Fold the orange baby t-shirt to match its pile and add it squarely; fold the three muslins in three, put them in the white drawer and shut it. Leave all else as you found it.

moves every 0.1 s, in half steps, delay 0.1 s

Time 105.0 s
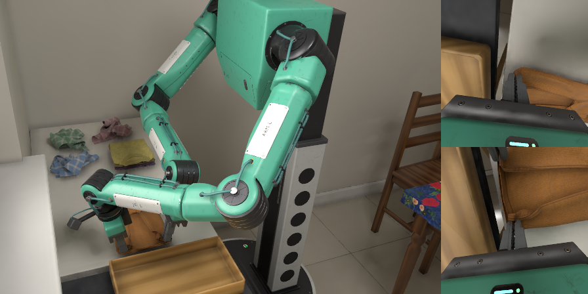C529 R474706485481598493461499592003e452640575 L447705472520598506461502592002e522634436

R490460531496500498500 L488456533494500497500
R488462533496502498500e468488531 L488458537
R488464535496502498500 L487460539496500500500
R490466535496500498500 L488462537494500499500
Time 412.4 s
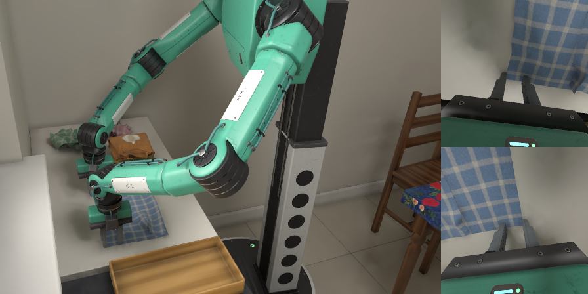C529 R411713542500600500408500461027e444624621 L436712481500600500594500535026e509616438

hold
R502504504500500500507 L502504500500500500497
hold
hold
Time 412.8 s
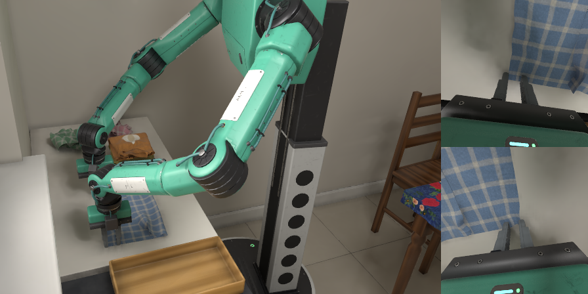C529 R411713541500600500408500461017e444624621 L436712481500600500594500535023e509616438

hold
R502504504500500500496 L504504500498500500497
hold
hold
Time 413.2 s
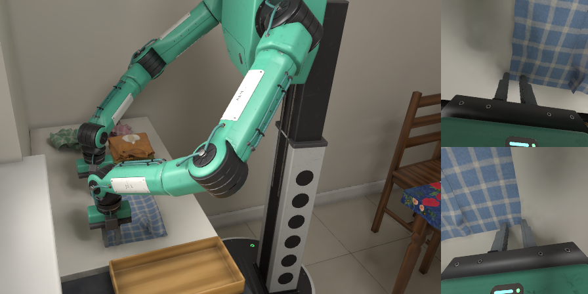C529 R411713542500600500408500461023e444624622 L436712481499600500594500535020e509616438

L504504500500500498500
R502504504500500500497 L504504500500500498497
hold
hold
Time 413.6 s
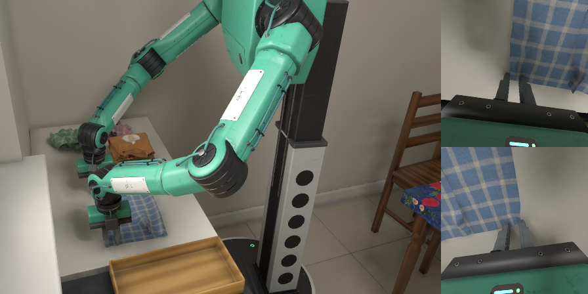C529 R411713542500600500408500461018e444624622 L436712481500600500594500535018e509616438

hold
R500504502500500500496 L504504500500500500496
hold
hold
R502504504
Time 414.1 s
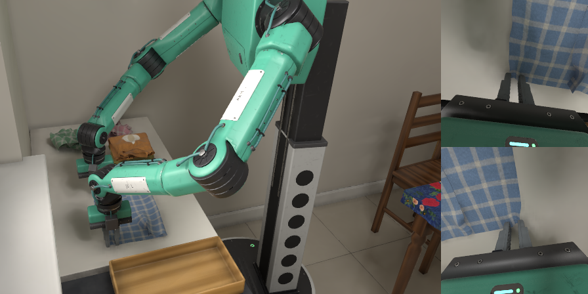C529 R411713542501600500408500461014e444624622 L436712481500600500594500535014e509616438

R502504504500500502497 L502504500500500498497
hold
L502504500498500500500
hold
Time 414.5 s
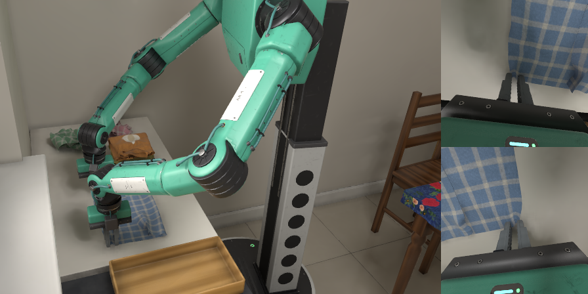C529 R411713542500600500408500461011e444624622 L436712481500600501594500535011e509616438

R500504502500502500497 L504504500500500500497
hold
R502504502500500500500
hold
R502504502500500500497 L502506500498500500497
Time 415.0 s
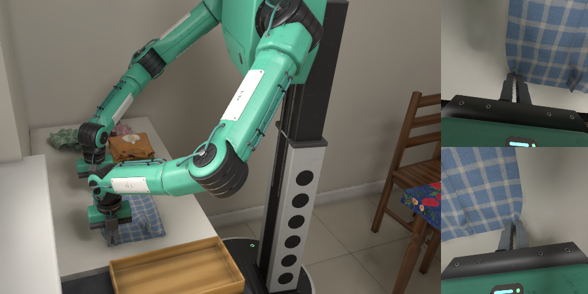C529 R411713542500600500408500461007e444624622 L436712481500600501594500535007e509616438

hold
R502504504500500500508 L504504500500500500506
hold
L502504500
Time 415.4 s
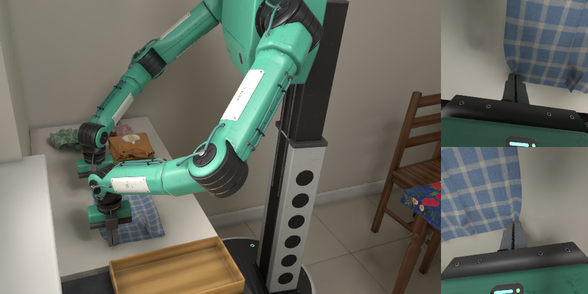C529 R411713542500600500408500461006e444624622 L436712481500600500594500535005e509616438

hold
R502504502500500500497 L502504500498500498497
hold
hold
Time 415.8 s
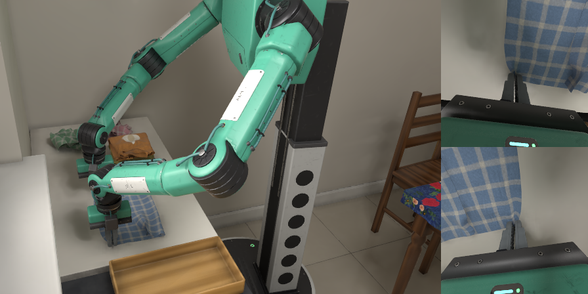C529 R411713541500600499408500461000e444624622 L436712481500600500594500535001e509616438

R502506504500500500506 L504504500500500500505
hold
R502504504
L502504500500500500495
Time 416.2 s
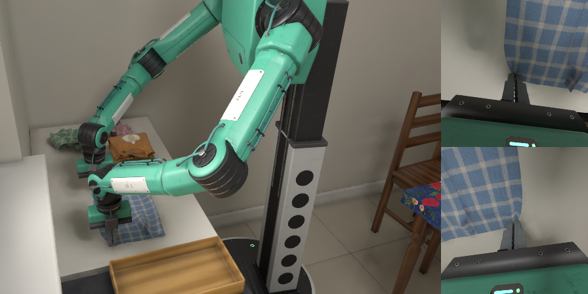C529 R411713541500600499408500461002e444624622 L436712481500600500594500535003e509616438

hold
hold
hold
hold
hold
R502506504
hold
R502504504
hold
hold
hold
hold
hold
R502506504
hold
R502504504
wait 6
R502506504
hold
R502504504
hold
hold
hold
hold
hold
R502506504
hold
R502504504
hold
hold
hold
hold
hold
R502506504
hold
R502504504
hold
hold
hold
hold
hold
R502506504
hold
R502504504
hold
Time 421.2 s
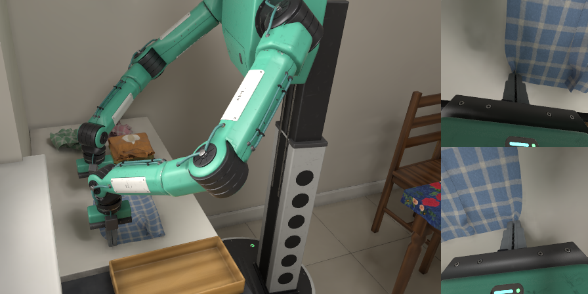C529 R411713541500600499408500461002e444624622 L436712481500600501594500535001e509616438

hold
hold
hold
hold
R502506504
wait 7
R500498502
hold
R500500500500500500495
hold
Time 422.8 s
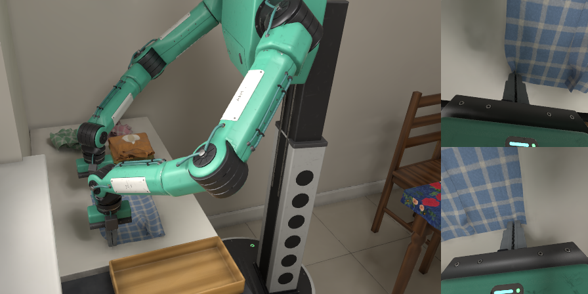C529 R411713542500600499408500461002e444624622 L436712481500600501594500535001e509616438

hold
hold
R502500502500500500509
hold
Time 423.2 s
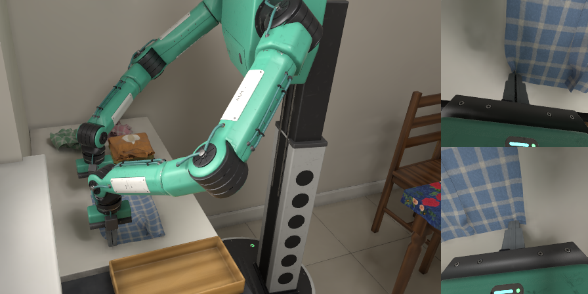C529 R411713541500600499408500461000e444624622 L436712481500600501594500535001e509616438

hold
R502500502500500500497
hold
R502500502498500500509
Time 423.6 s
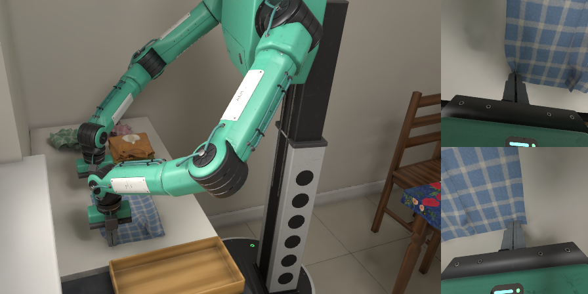C529 R411713541500600500408500461000e444624622 L436712481500600501594500535001e509616438

hold
hold
R500500502500500500495
hold
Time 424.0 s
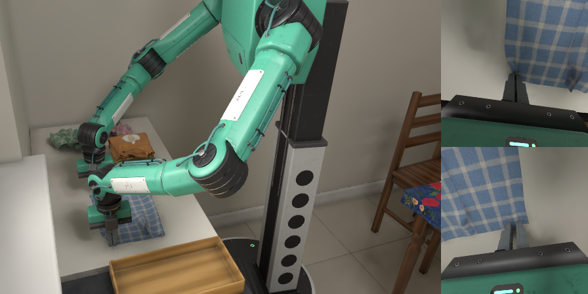C529 R411713541501600499408500461008e444624622 L436712481500600501594500535001e509616438

hold
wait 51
R502494502502498502500
R502490502504496502516
R500490500
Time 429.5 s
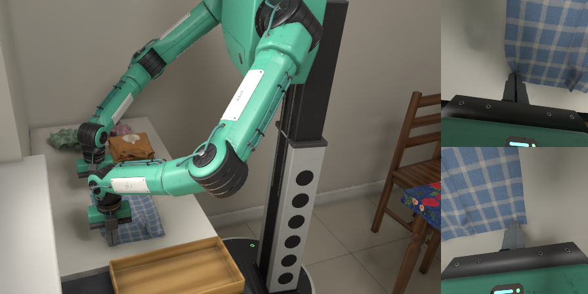C529 R411712542500600499408500461000e444624622 L436712481500600501594500535001e509616438

R498496498502500500533
R496498496
R495500495
R496502498
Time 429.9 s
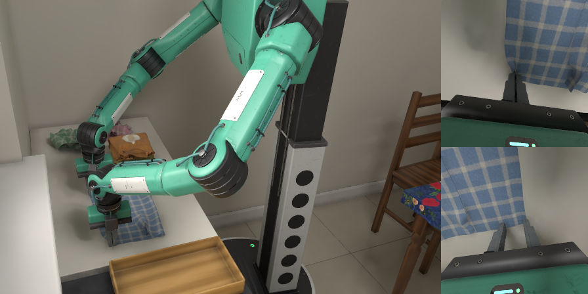C529 R411711541500600501408500460033e443623621 L436712481500600501594500535001e509616438

R500504502
R502504502
hold
hold
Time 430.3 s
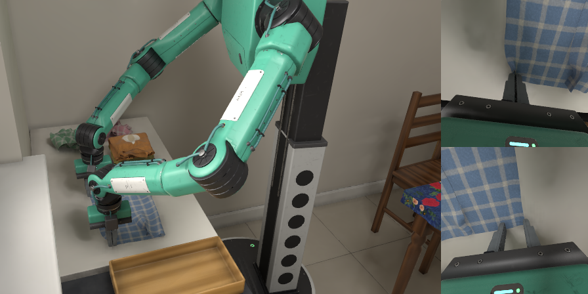C529 R410712541500600501408500460033e444624620 L436712481500600501594500535001e509616438

hold
hold
R502502502
R502504502
R502506502
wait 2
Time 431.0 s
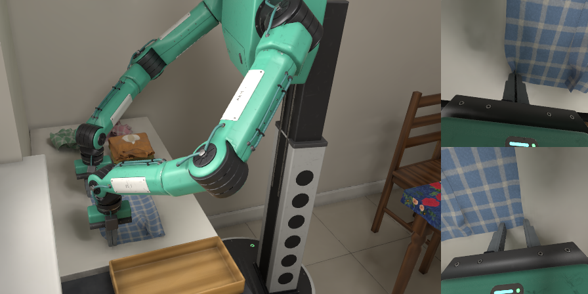C529 R410713540500600501408500460033e444624619 L436712481500600501594500535001e509616438

R502504502
hold
hold
hold
R502504502500500500494
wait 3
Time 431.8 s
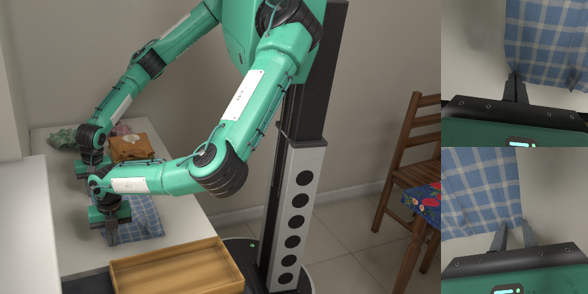C529 R410713540500600501408500460027e444624619 L436712481500600501594500535001e509616438

R502504502500500500496
hold
hold
hold
R502506502500500502495
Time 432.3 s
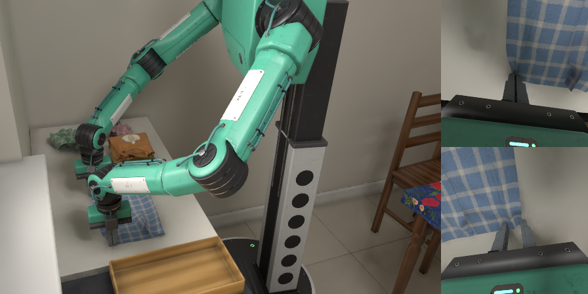C529 R410713540500600501408500460023e444624619 L436712481500600501594500535001e509616438

hold
R502504504500500500500
hold
R502504502500500500496
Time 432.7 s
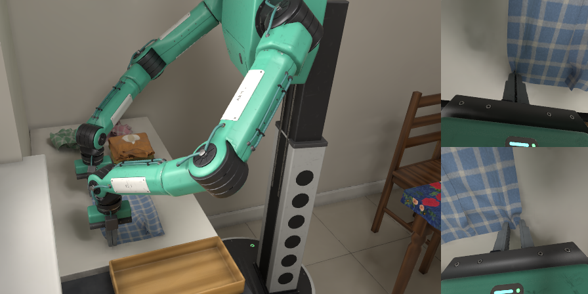C529 R410713540499600501409500460019e444624619 L436712481500600501594500535001e509616438

hold
hold
hold
R502506504500500500495
hold
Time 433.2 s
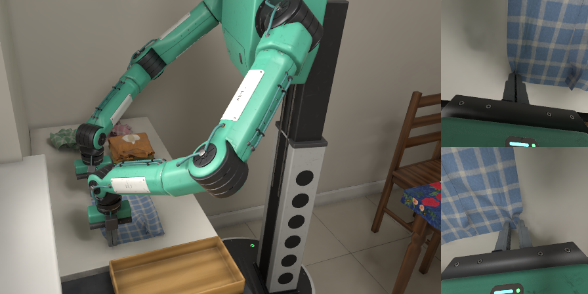C529 R410713540499600501409500460015e444624619 L436712481500600501594500535001e509616438

R502504504
hold
R502504502500500500497
R502506504500500500506
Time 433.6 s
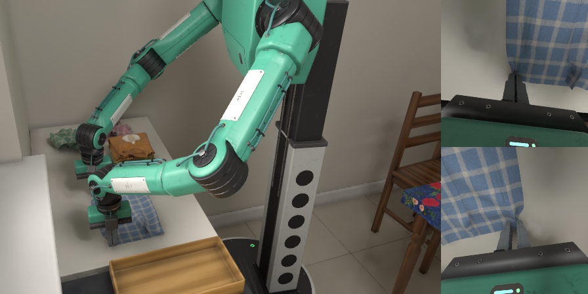C529 R410713540500600501409500459005e444624620 L436712481500600501594500535001e509616438

hold
R502504502
R502504502502502500495
hold
R502506504500500500500
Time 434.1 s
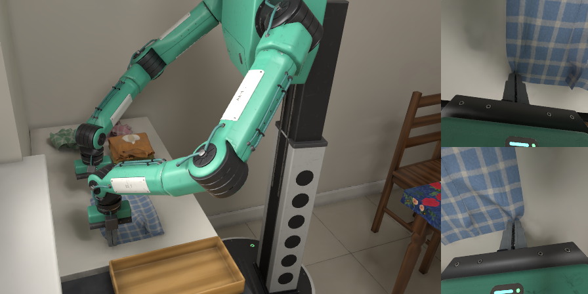C529 R410713540500600501408500460001e444624619 L436712481500600501594500535001e509616438

hold
R504504504
hold
hold
R502506504
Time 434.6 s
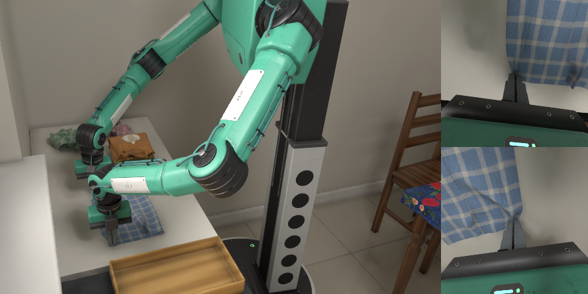C529 R410713540500600501408500460001e444624620 L436712481500600501594500535001e509616438

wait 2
R504504504 L504504500498500500500
R505496507500500504500 L508496503496498504500
R507486509497502510500 L512486503495496507500
R509478509495502511500 L513478506495494509500
R513474510493502511500 L515474508495494511500
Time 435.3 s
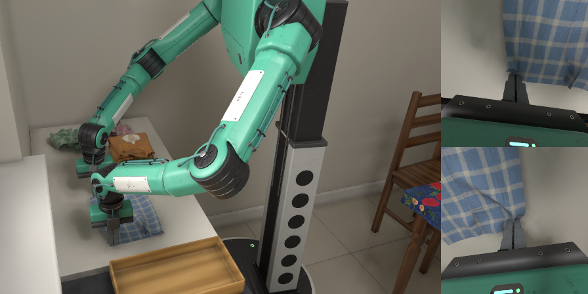C529 R410712541496600500408497460001e444624622 L437711481497600499593503536001e510615437

R517476512493500511500 L521478510495496511500
R521480512495498511500 L525480513495496511500
R522482515495498511500 L527480513495498511500
R524484515495496511500 L526480515495498511500
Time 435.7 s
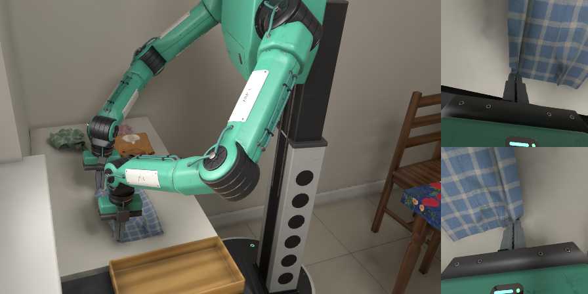C529 R414707543488599495409487461001e443624631 L441706483489599495591512539001e515614434

R526484515495496511500 L526482515495498511500
R524482515495496511500 L526482515495498511500
R525482513493498511500 L526480515494498513500
R524484515493498511500 L527482513494498513500
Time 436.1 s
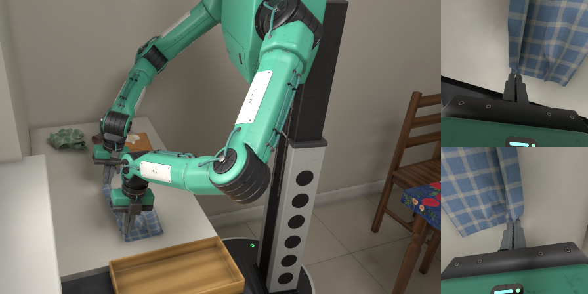C529 R419703545480598491411478459001e444625638 L446703486481598491589521540001e520614432

R523494513495498511500 L525494513495498511500
R521504512495498511500 L525504513493498509500
R521510512495498511500 L523510513493498509500
R521508512495498511500 L523510513495500511500
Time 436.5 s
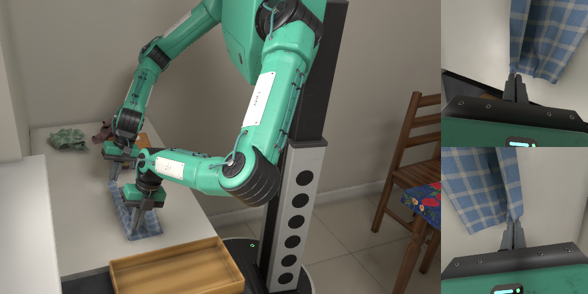C529 R423702548472595487414469459001e446626644 L452701488473595486586531540001e525615431

R521508512495498509500 L523510513495500511500
R521510510495500509500 L523508511495498511500
R519510512495500511500 L523508513495498511500
R521510512495498511500 L523510513495498511500
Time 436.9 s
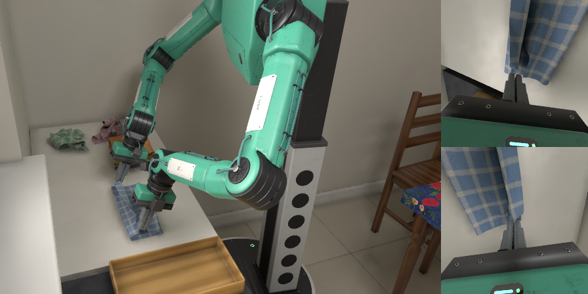C529 R427704550465592483417461459001e449629648 L456704490465592483583539539001e529618432

R523512513495498509500e513508514 L523512513495500509500
R523516511495500509500e513510512 L525516513495500509500
R523520513495500509500 L525520513495500509500e509514509
R521520512495500507500 L525520513497500508500
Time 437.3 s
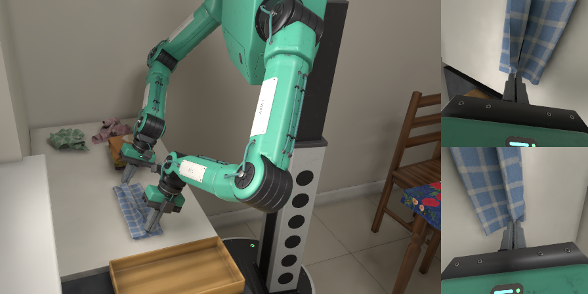C529 R432707552459589480421454460001e453631651 L461706493459589479580546538001e532621434

R513510508497500506500 L513510508497500506500
R505504505
hold
hold
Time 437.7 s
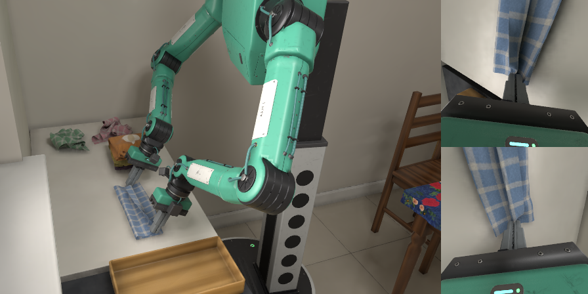C529 R435710553455586478423450461001e456633653 L464709494455586478578550537001e534623435

hold
hold
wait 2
R502496500500500500513 L504496502500500500513
R502494500
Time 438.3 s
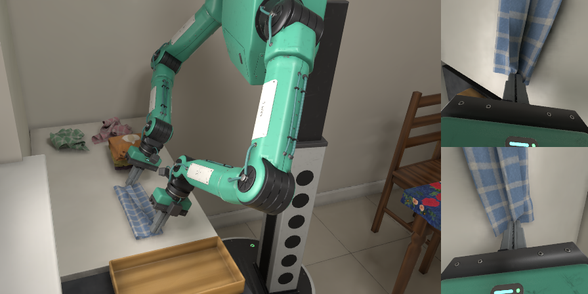C529 R434710554455587478423450461001e455633653 L464709494455586478578550537001e534623435

R504494502 L504494502502500500500
R506494503 L506494503
R511494505500502496500 L509494505502500498500
R517496508501500494500 L515496510502500496500
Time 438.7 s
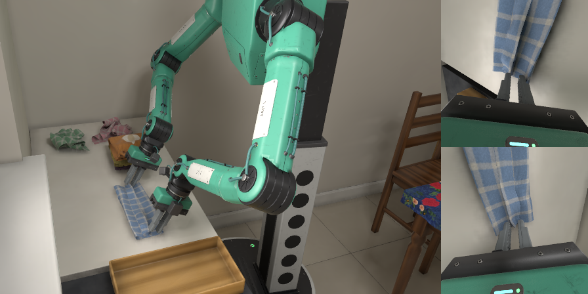C529 R435709554455587478423450461014e455633653 L464709494455587479578550538014e534622434

R519496510503500494500 L517494510503500494500
R519496510503500494500 L519494510503500494500
R519496510503500494500 L517494510503500494500
R519496510503500492505 L517496508503500492505
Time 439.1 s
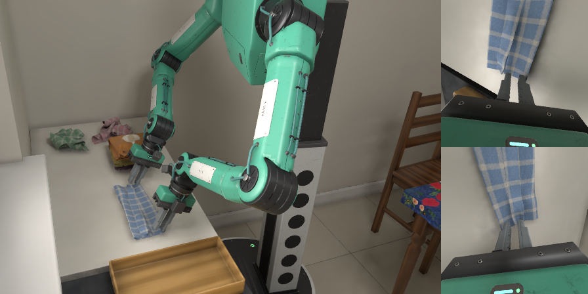C529 R438709555459589479421454461014e456632654 L467708496458589480580546539014e535622434

R515490508508500485500 L509490505506500485500
R507482507513500477510 L504482502511500475509
R502476504515500472500 L500478502513500471500
R504476502516500470516 L500478500516500470505
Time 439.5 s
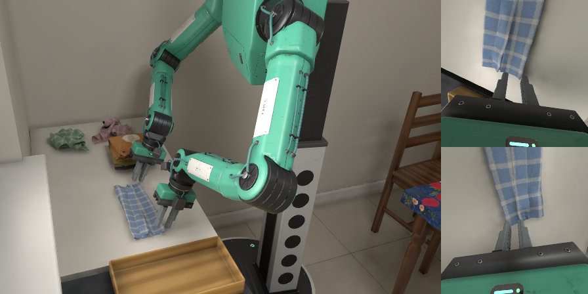C529 R441707557468594484416465458014e454631654 L470706497468594485584535540024e533620433

R504476502516500470500 L502476502516500470500
R506478503513500471500 L502476502513500471500
R504482502508500483500 L502484502508500481500
hold
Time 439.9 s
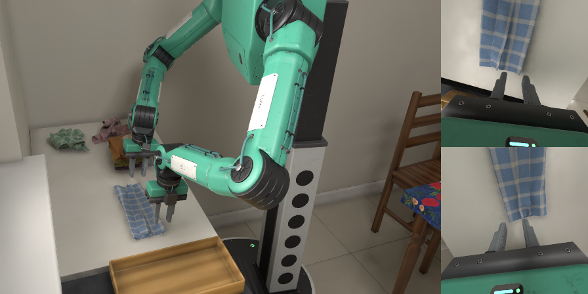C529 R441702557490599494411488456030e448627650 L470701497489599495590512543029e529615430

R504498502
R504498502500500500500
R502500502502500498510 L500500502500500500510
R495504495505502489500 L488504499505502491500
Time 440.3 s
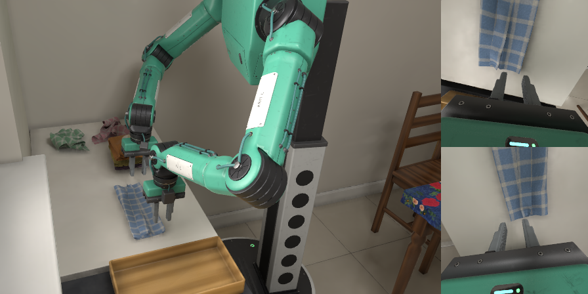C529 R442701557492600496411491456030e448627650 L469701497493600496590508543029e528615430

R491508487510504481518 L476508497508504481519
R490510483513506475500 L468510494511504475500
R492510485513506473510 L468510494511504473510
R491508487513506475500 L468508494513504475500e452498517
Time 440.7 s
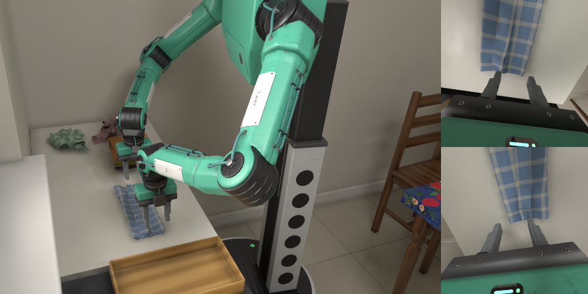C529 R440703555504600502409505458050e447627643 L465703496504600501591495541050e523615432

R491506487511504477500 L470508495511504477500
R495508491506502485500 L482508498508504485500
R500510498 L496510502503502494500
R504512502 L504512500
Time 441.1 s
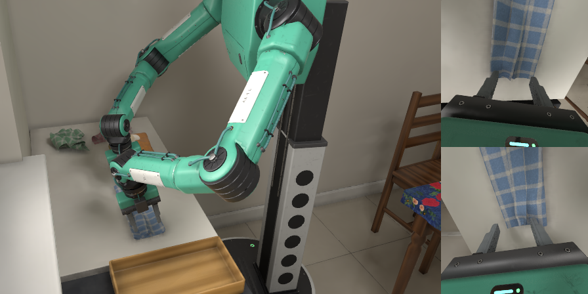C529 R438705552521597509410523462060e446627634 L459705495520597509590478537060e514615435

R504512502 L504514502
R502514502e499498492 L502514502
R500512502 L500514502
R504506502 L506508503
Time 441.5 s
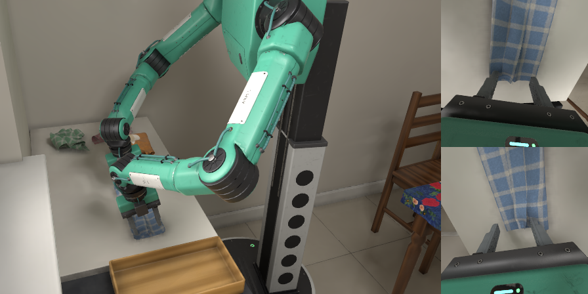C529 R439708552521597509410523462060e446627633 L459708495521597509590478537060e514617436

R511502507 L513502506
R515500510 L517496506
R515500510 L517496506
R513500510 L517498506
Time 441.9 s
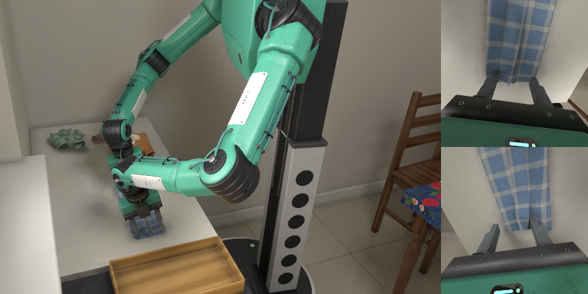C529 R440709552521597509410523462060e447628634 L461709495520597509590478538060e515617436

R513498510 L517498506
R515498510 L519496506
R517498510 L519496506
R517498510 L519496506
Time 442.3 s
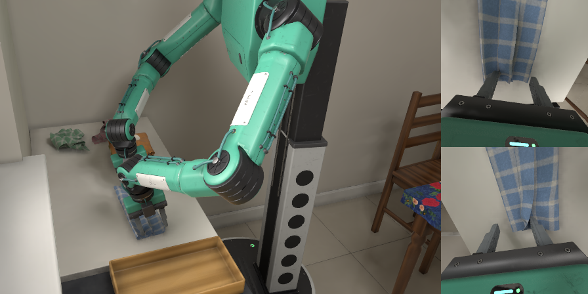C529 R443709554521597509410523462060e447628636 L465709496520598509590478538060e517617435

R517498510 L519496506
R517500510 L519496506
R519500510 L521498509
R519498510 L521498509
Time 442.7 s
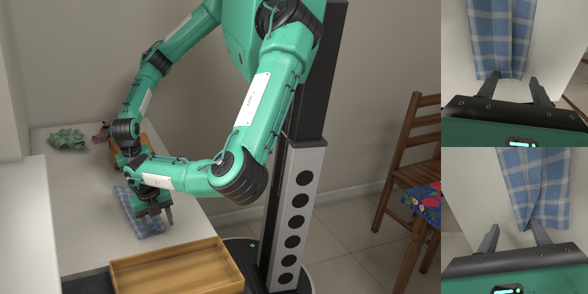C529 R446709556521597509410523462060e448629638 L468708497520597509590478538060e519617434

R517498510 L521498509
R517498510 L521496507
R517496510 L519494506
R515484508498500504500 L515484506497500506500
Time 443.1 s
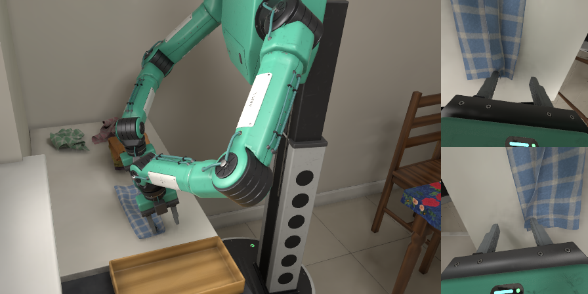C529 R450709558521597509410523462060e449630641 L473708499521597509590478538060e522617434

R511470505497500508500 L511472505497500510500
R507464507495500511500 L509464505497500510500
R507464505495500511500 L507466505495500509500
R505478505 L504478504
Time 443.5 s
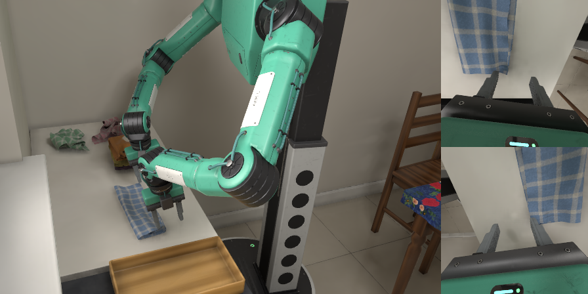C529 R452704559516598507409517461060e449629645 L475704499515599507591483538060e524615431

hold
L500498500
hold
B500501500
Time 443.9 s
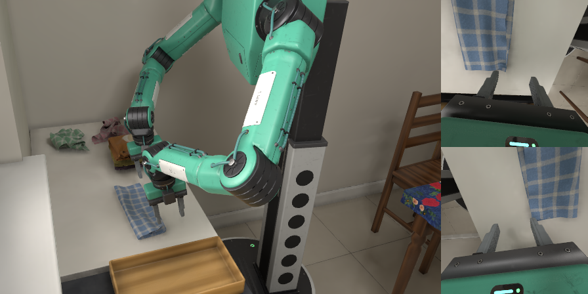C529 R452702559513599506409514461060e449628646 L476701500513599505591486538060e525614430

B499510500
B498523500
B497534500
L505500491502500502500 B497533500
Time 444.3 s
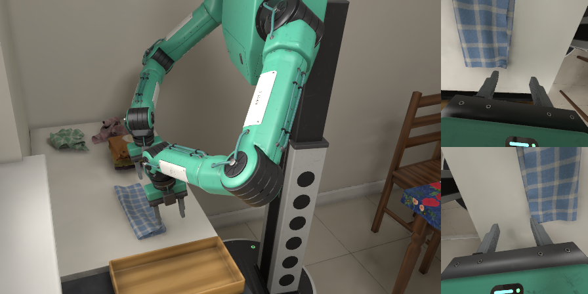C529 R453702556513599505409514461060e450628642 L477701497513599505591486538060e526614426

B498522500
hold
hold
L496496516
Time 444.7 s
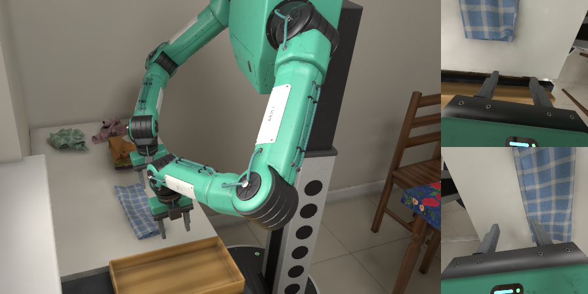C529 R458701544513599507409514461060e453628633 L481701485512599506591486538060e530614417

hold
hold
hold
hold
